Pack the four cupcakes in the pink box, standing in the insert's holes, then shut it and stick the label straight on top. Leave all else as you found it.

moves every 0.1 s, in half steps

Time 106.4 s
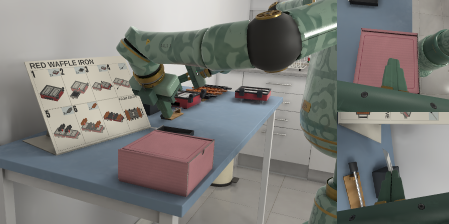C514 R506561610410541518460409509000e608491610 L502559469530578555585503448000e541509394

R527520390498494506500 L451482500508468490500
R516514391497496503500 L451482500508470490500
R510508390497498503500 L468488500504482495500
R507504391499502504500
R506502389
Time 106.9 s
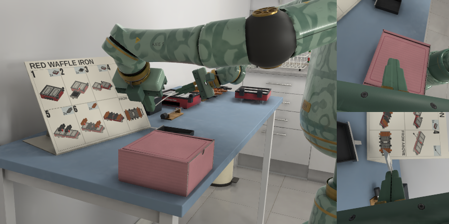C514 R509565580409538515463407509000e600496608 L492556469523573564594499466000e540508396

R504498388499502502500 L501500498
R503496392499504502500
R503496392499506502500
R504494390501506503500
R505492391501506503500
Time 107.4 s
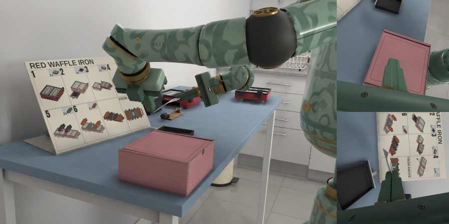C514 R509564550409536518465407511000e583508597 L492556469523573564594500466000e541508396

R505492393
R503490392500506500500e448554422
R505490393502508501500e454558414
R505490393501506503500
R505490393501506503500
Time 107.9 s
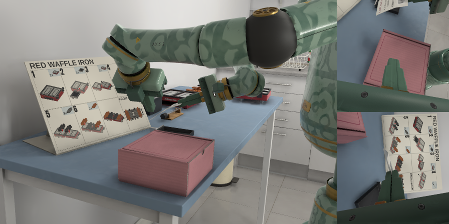C514 R509562520410535524467406512000e570524576 L492556469523573564594500466000e541508396

R505490391502508501500
R507490391502508501500
R507490393502508501500
R509490392502508501500
R509490392502508501500
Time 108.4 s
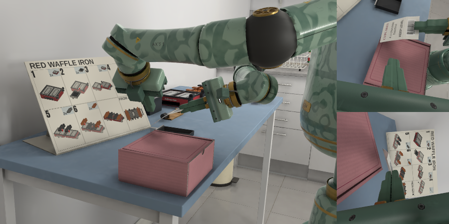C514 R510560491412535532468406513000e568538544 L492556469523573564594500466000e541508396

R508494394502510501500
R508496400502512501500
R507498438
R503498480499502502500
hold
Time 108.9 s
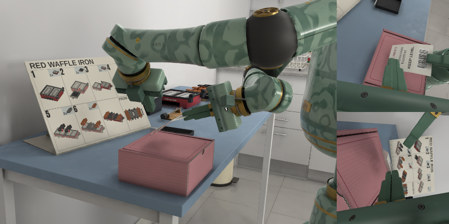C514 R511559470415534539469406514000e570540520 L492556469523573564594500466000e541508396

hold
hold
hold
R502498501
R506498502
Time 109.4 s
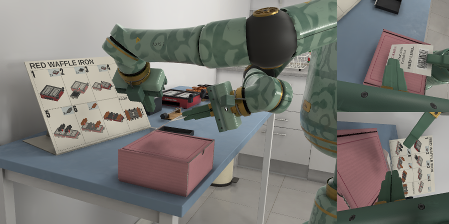C514 R511559471414534539469406514000e570540520 L492556469523573564594500466000e541508396

R506498502
hold
hold
R501526498500502500500 L508536518
R501552498 L514572535
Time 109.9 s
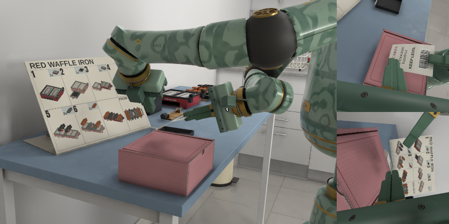C514 R512561471415534539469406514000e571540520 L492559471523573564594500466000e541510397

R501552498 L517580541502502501500
R500538500e498496493 L513570533
R503520499e497496497 L510558523
R503506499 L508546518
L506534513
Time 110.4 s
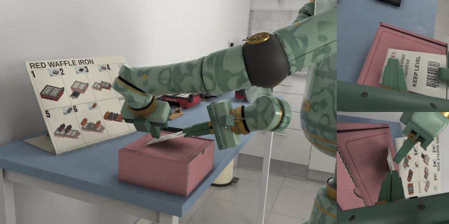C514 R512570471415534540470406514000e571540519 L496577479524573564594500465000e543518407

L503522508
L501514503498500499500
hold
hold
R503494497500500500512
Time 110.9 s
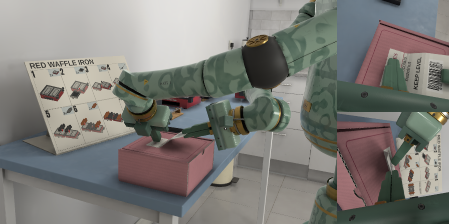C514 R511571471415534540469406514000e571540519 L496579479524573564594500465000e543519409

hold
hold
hold
R505496498
R531486486
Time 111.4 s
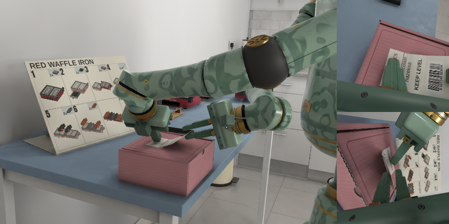C514 R512570470415534540469406514012e571540519 L496579479524573565594500465000e543519409

R555476478498500499508
R548470486489498496500
R523466507479496494500 L504508501
R486464537471494491500 L511492498
R454462558468492488500 L524474492
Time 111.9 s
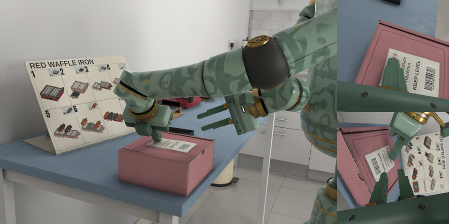C514 R520562470415543531464411527020e575545525 L497578479524573564594500465000e543519407

R443458566468490488500 L541474482
R443454566470490489540 L555494474
R448446564468492488540 L541516482
R453440561466492489540 L515526493
R456436560466492489524 L502518501
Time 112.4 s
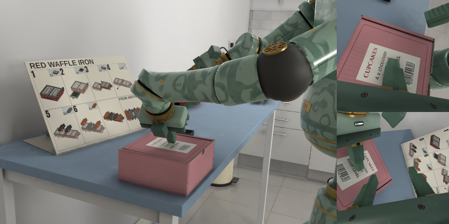C514 R506548488419558507452427549066e565533553 L506579475524573564594500466000e547521394

R462436554469492490500 L501502503
R480458531481494495500 L507486498
L515472495
L534478483499500502500
L552496475
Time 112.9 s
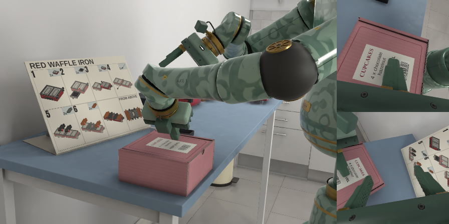C514 R501539495422562494447438557081e565526564 L510575473523574564594500465000e548520389

L539516483
L513528494
R499500502 L502522501
L500500500
L498464493
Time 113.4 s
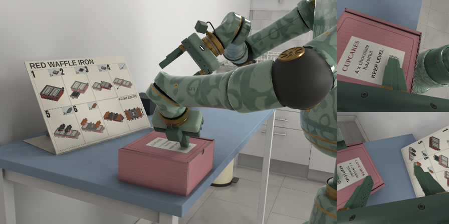C514 R501539496422562494447438557081e565526564 L515579471524573564594500465000e551522385

L496426483500500500540
L489412466500500500540
L484416451500500500540
L482418446502502501540
L483424449
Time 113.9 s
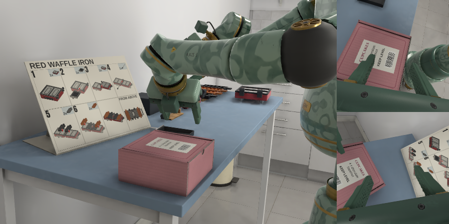C514 R501539495422562494447437557081e565526564 L511558461523573564594501466080e550511375

L491454469
L496482488
hold
hold
hold
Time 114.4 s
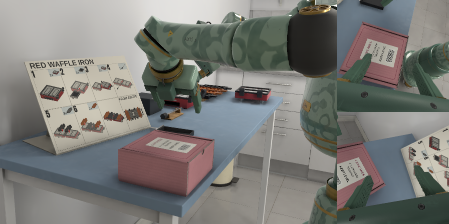C514 R501539496422562494447437557081e565526564 L509552457524573564594501465080e550508373

hold
hold
hold
hold
hold
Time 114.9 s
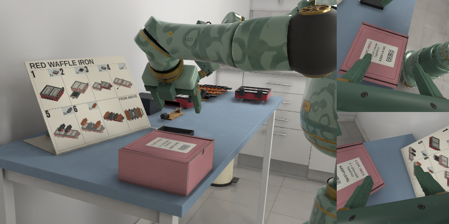C514 R501539495422562494447437557081e565526564 L509552457524573564594500465080e550508373

hold
hold
hold
hold
hold
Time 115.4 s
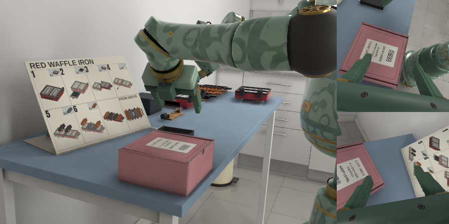C514 R501539495422562494447437557081e565526564 L509552457524573564594500465080e550508373

done
